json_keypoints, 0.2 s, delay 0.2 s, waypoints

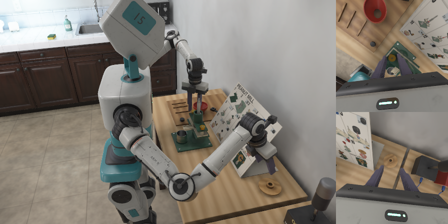R 573 -334 181, 39 16 -91, 36 -93 0, 60. L 367 130 150, 0 0 -100, 83 -55 0, 39. Base. Camera 171 -1033 924, 4 83 -56, 100 -7 -3
{"right": {"points": [525.5, -352.2, 289.8, 558.2, -296.0, 181.2, 587.1, -371.1, 180.9]}, "left": {"points": [366.5, 130.2, 269.6, 391.4, 113.8, 149.7, 342.4, 146.3, 149.5]}, "base": [0.0, 0.0, 0.000]}

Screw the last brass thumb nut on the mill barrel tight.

{"right": {"points": [526.3, -351.9, 288.5, 559.0, -295.8, 179.9, 587.9, -370.8, 179.6]}, "left": {"points": [366.9, 130.0, 269.2, 376.5, 126.5, 149.2, 357.6, 133.0, 149.2]}, "base": [-0.6, -0.1, 0.000]}
